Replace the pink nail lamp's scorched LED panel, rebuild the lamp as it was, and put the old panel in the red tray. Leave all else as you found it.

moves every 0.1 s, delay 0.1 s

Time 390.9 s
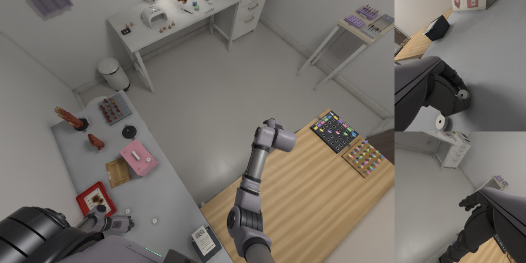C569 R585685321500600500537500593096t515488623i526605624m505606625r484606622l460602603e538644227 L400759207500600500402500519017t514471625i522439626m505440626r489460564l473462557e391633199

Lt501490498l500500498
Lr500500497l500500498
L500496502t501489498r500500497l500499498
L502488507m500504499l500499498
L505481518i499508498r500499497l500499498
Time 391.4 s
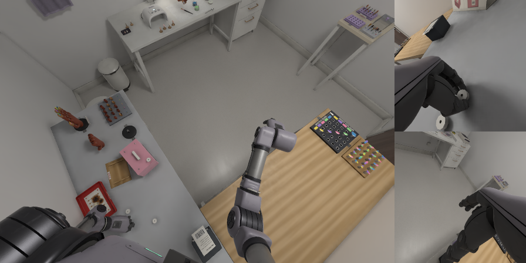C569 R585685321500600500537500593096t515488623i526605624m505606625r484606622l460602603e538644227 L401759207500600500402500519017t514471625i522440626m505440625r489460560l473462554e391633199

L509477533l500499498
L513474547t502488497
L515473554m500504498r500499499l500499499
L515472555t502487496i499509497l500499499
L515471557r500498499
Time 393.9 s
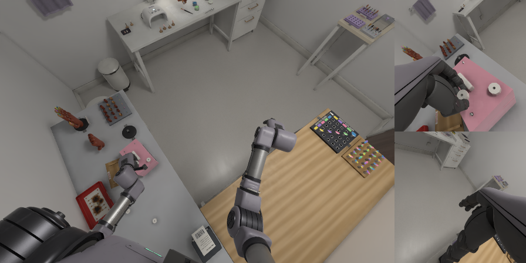C569 R584685321500600500537500593096t515488623i526605624m505606625r484606622l460602603e538644227 L414722290501600500559500420016t514471624i522440626m505441625r488457555l472460551e410642197

L496502514499449500500
L496502514499449500500
L495502513498450500500
L495501513498450500500
L495501513498450500500
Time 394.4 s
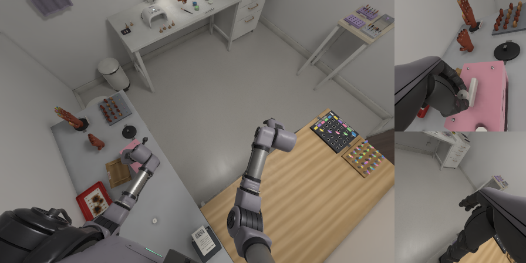C569 R585685320500600500537500593096t515488623i526605624m505606625r484606622l460602603e538644227 L411722298501600501600499501016t514471624i522440626m505441625r488457555l472460551e423651220

L495501512498449500500
L493501511498450500500
L490501510498452500500
L482500509498460499500
L468500507498478499500
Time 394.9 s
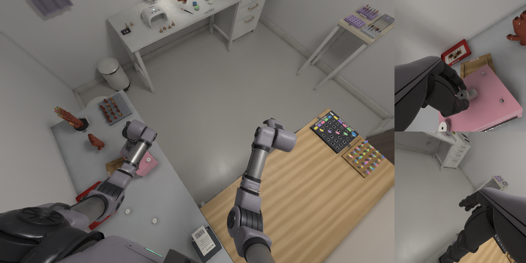C569 R585685321500600500537500593096t515488623i526605624m505606625r484606622l460602603e538644227 L407722305499600502561499580016t514471624i522440626m505441625r488457555l472460551e421650248

L458500504499491499500
L464501500
L475501498t503487497i499510497
L488500499
hold
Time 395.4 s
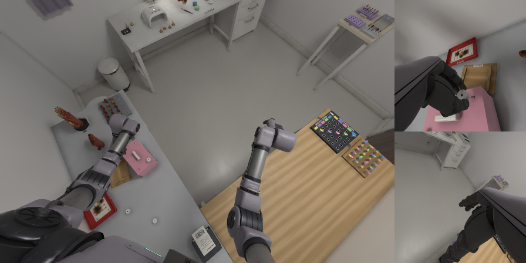C569 R584685321500600500537500593096t515488623i526605624m505606625r484606622l460602603e538644227 L390723307501600500543499590016t514471624i522440626m505441625r488457555l472460551e410644255

hold
hold
hold
L500506499500500503500
L501511499501500505500
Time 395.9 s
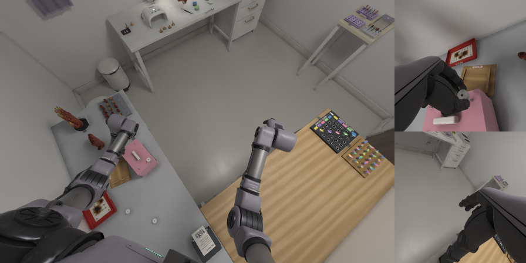C569 R585685321500600500537500593096t515488623i526605624m505606625r484606622l460602603e538644227 L389723307500600500543500590016t515471624i522440626m505441625r488457555l472460551e409644255

L502513500501500504500
L501511501501500503500t501487497m500503500
L500509500
L500507500
L500504500
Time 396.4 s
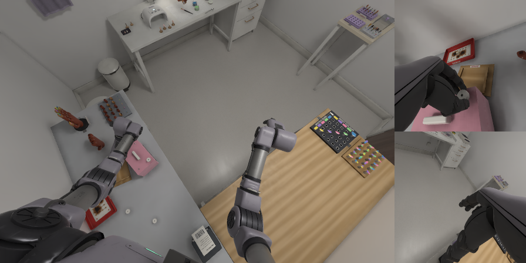C569 R585685321500600500537500593096t515488623i526605624m505606625r484606622l460602603e538644227 L389729307494600501543501590016t514471625i522440626m505441626r488457555l472460551e414645257

hold
hold
hold
L500501500t502486496i499511496m500504498
L500502500t502485496
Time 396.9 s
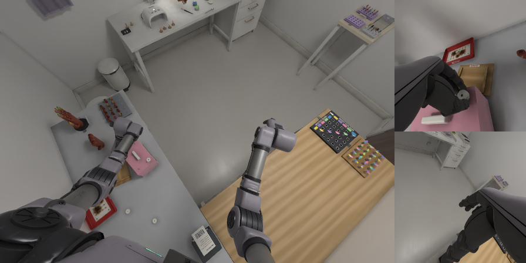C569 R585685321500600500537500593096t515488623i526605624m505606625r484606622l460602603e538644227 L389729307494600502543501590016t514471625i522440626m505441626r488457555l472460551e415645258

L500502500t502484496
L500502500500502500500i499511496m500504498
L500502500500514500500
L500501500500528500500
L500501499500542500500
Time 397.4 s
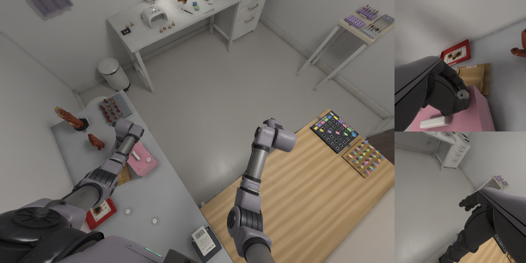C569 R585685321500600500537500593096t515488623i526605624m505606625r484606622l460602603e538644227 L389730307495600502555501583016t514471625i522440626m505441625r488457555l472460551e416646257

L499502500501551500500
L499501500501556500500
L500501500500557500500
L500501500500556501500
L500501500501557500500
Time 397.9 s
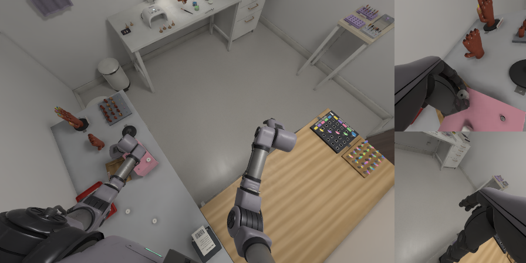C569 R585685321500600500537500593096t515488623i526605624m505606625r484606622l460602603e538644227 L389730308499600505600501504016t515471625i522440626m505441625r488457555l472460551e412649234

L500501500501557500500
L500501500501557500500
L500501499501558500500
L500501499500555499500
L500501499500545499500
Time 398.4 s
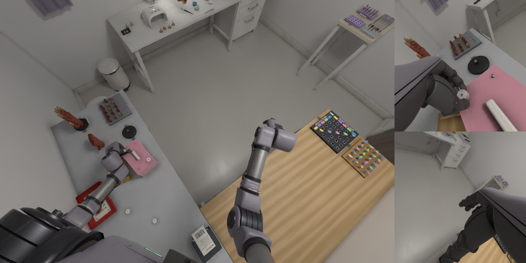C569 R584685321500600500537500593096t515488623i526605624m505606625r484606622l460602603e538644227 L389730308504600503554501416016t515471625i522440626m505441625r488457555l472460551e395641217

L500501499501534499500
L500501499500529500500
L500501499500528500500
L499501499500528500500
L499501499500526500500
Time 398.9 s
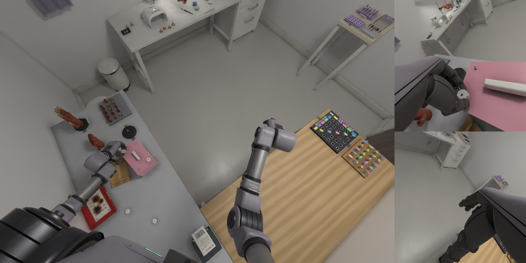C569 R585685321500600500537500593096t515488623i526605624m505606625r484606622l460602603e538644227 L390730308506600500495501400016t515471625i522440626m505441625r488457555l472460551e385634218

L499501499500526500500
L500501499500526500500
L500501499499527500500
L500501499499529500500
L500501499499531500500
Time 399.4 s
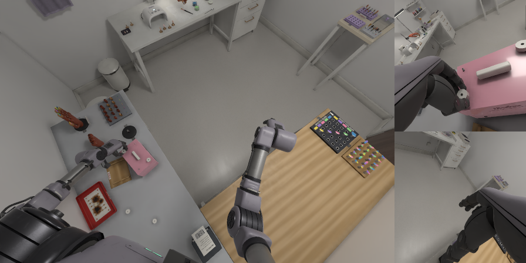C569 R585685321500600500537500593096t515488623i526605624m505606625r484606622l460602603e538644227 L390730308505600498449501414015t515470625i522439626m505441625r488457555l472460551e376627228

L500501499499533500500
L500501499499543500500
L500501499500551500500
L500501499500555500500
L500501499499556500500t500486496i499513496
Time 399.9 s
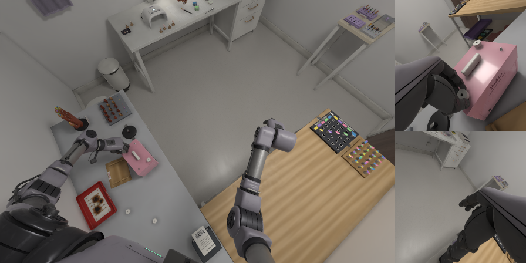C569 R584685321500600500537500593096t515488623i526605624m505606625r484606622l460602603e538644227 L390730307502600496404501473015t515470625i522439626m505440625r488457555l472460551e380628246

L500501499498557501500
L500501499498557501500
L500501499499557501500
L500501499499556502500
L500501499499549502500
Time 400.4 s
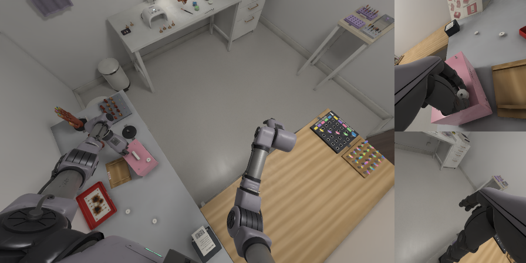C569 R585685321500600500537500593096t515488623i526605624m505606625r484606622l460602603e538644227 L390730307498600497427501569015t515470625i522439626m505440625r488457555l472460551e402633271

L500500499499538502500
L500500499499522502500
hold
L501501500
hold
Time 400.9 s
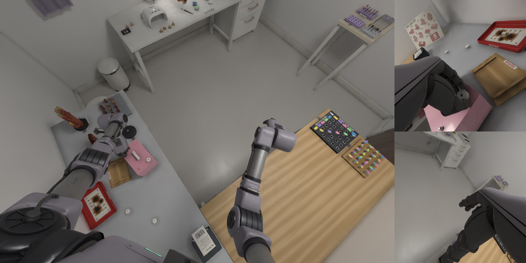C569 R584685321500600500537500593096t515488623i526605624m505606625r484606622l460602603e538644227 L389730307495600497465501594016t514471625i522440626m505441625r488457555l472460551e411636273

hold
Lt501489497i499509497m500503499
L500501500t500496499i500503499m500501500
Lt500501500i500499500m500499500
hold
Lt500501500m500499500
L500500500500498500500t500501500i500499500m500499500
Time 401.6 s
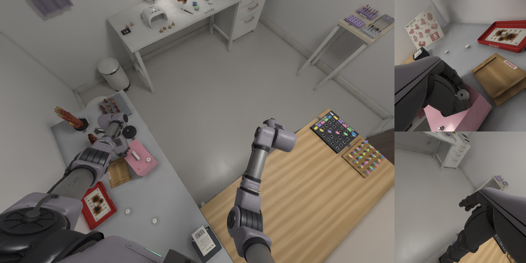C569 R585685321500600500537500593096t515488623i526605624m505606625r484606622l460602603e538644227 L390730307495600497465501594019t514472625i522438626m505440625r488457555l472460551e411636274

L500500500501486500500t500503500i500497500m500496500
L499499500502472499500t500506500i501492499m500492500r500501503l500501502
L499499499503459499500i501491499m500492500r500501505l500501504
L499499499503452498500t501502500i501494500m500494500r500501505l500501505
L499499499502448498500t501499500i500498500r500501505l500501505
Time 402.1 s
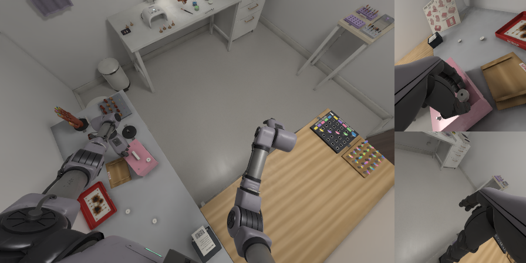C569 R585685321500600500537500593096t515488623i526605624m505606625r484606622l460602603e538644227 L390730307496600499434499575031t514478625i522432625m505433625r488458558l472461552e404635270

L499498500502447498500r500501505l500501504
L500499500502446498500r500501504l500501504
L500499500501447498500r500501503
L501499500501446499500r500501502
L501500500501448499500
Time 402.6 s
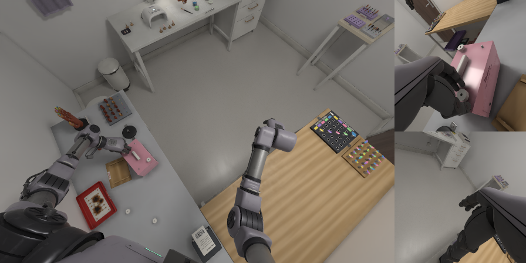C569 R585685321500600500537500593096t515488623i526605624m505606625r484606622l460602603e539643227 L390730307499600499401499488032t515477625i523430625m505430625r489459565l473462559e382630249

L500500499501455499500
L500500500501461500500
L500500500501465500500
L501500500501468500500
L501500501501471500500
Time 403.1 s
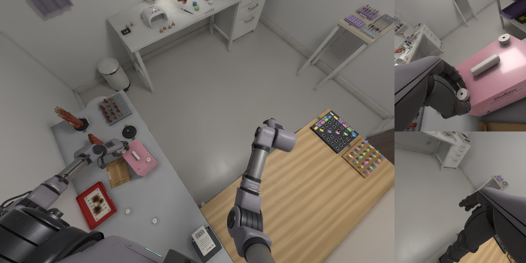C569 R585685321500600500537500593096t515488623i526605624m505606625r484606622l460602603e539644227 L389730307499600499440498420032t515477625i523430625m505430625r489460566l473462560e375626230

L501500501501472500500
L501500501501472500500
L501500500501471501500
L501500501502471501500
L501500501502471501500
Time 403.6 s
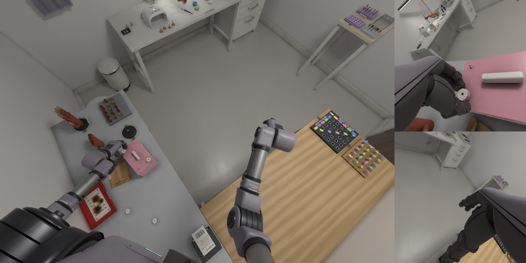C569 R585685321500600500537500593096t515488623i526605624m505606625r484606622l460602603e538644227 L389730307500600498488498401032t515477625i523430625m505430625r489460566l473462560e384633219

L501500500501466500500
L500500501500456500500
L500500501500450500500
L500500501500447500500
L500500500500447501500
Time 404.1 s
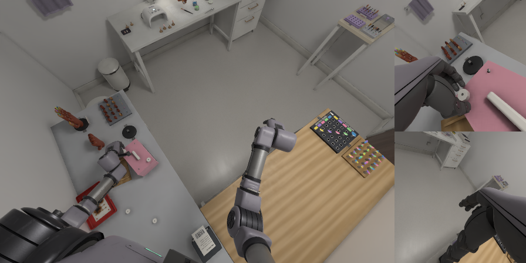C569 R585685321500600500537500593096t515488623i526605624m505606625r484606622l460602603e538644227 L389730308500600500556499417032t515477625i523430625m505430625r489460566l473462560e395641217

L500500500500446501500
L500500500500446500500
L500501500499447500500
L500501500498447500500
L501500500499448500500
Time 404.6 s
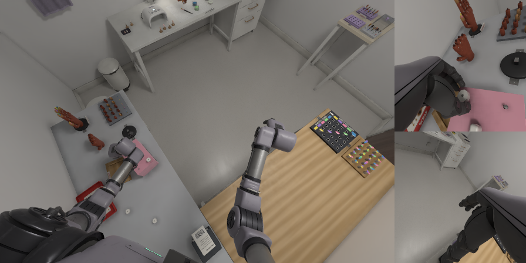C569 R585685321500600500537500593096t515488623i526605624m505606625r484606622l460602603e538644227 L389730308500600501600500501032t515477625i523430625m505430625r489460566l473462560e410649232

L500499499499452500500
L500500499499460499500
L500500500499471499500
L501500500499486499500
hold
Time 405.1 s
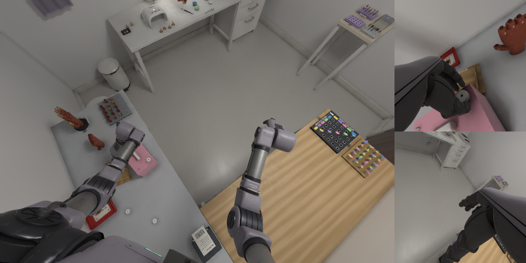C569 R584685321500600500537500593096t515488623i526605624m505606625r484606622l460602603e538644227 L389730307500600501570500572032t515477625i523430625m505430625r489460566l473462560e414647252

hold
hold
Lt500495500i500504500m500504500
Lt500493500i499505500m500505500
Li499505500m500505500
Lt500494500i499506500m500505500
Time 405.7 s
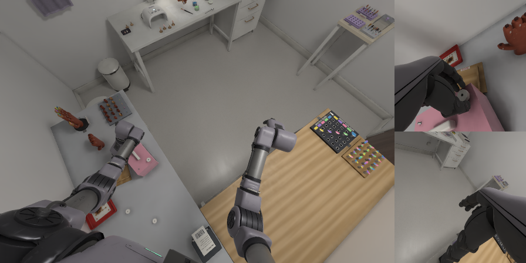C569 R585685321500600500537500593096t515488623i526605624m505606625r484606622l460602603e538644227 L389730307500600500568500574026t515473625i522433626m505433625r489460566l473462560e415647253

Lt500500499i499506500m500505500
Li499506500m500505500
L499500499i500501500m500505500
Lm500506500
Lt500496499i500503499m500501499
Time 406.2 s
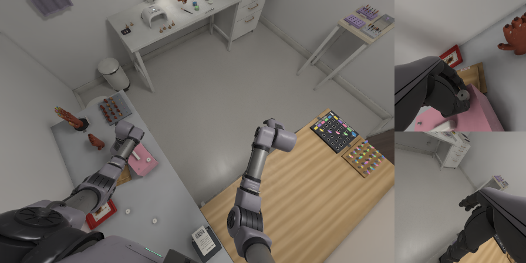C569 R585685321500600500537500593096t515488623i526605624m505606625r484606622l460602603e538644227 L389730307500600500568500574019t515474624i522439626m505440626r489460566l473462560e414647253

Lt501491498i499506498m500503498r500500498l500500499
Lt501490498r500500497l500500497
Lt501489498i500506499m500504498
L500500500500507500500t501489498m500505498r500500497
L500500501500521500500r500500497l500500498
L500500501500535500500i499506498l500500498
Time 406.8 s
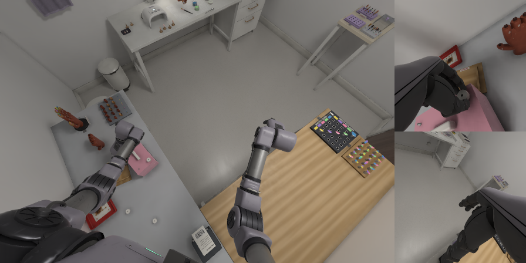C569 R585685321500600500537500593096t515488623i526605624m505606625r484606622l460602603e538644227 L389730307500600500570500571017t515472624i522440626m505440625r489460563l473462557e414647252

L500500500500545500500t500489497i499507497r500500497l500500498
L500500500500550500500t500488497l500500498
L501500500501553500500t500487496i499508497m500506497r500499497l500499498
L501500500501553500500t501486496r500499497l500499498
L501500500501554500500m500507497l500499498
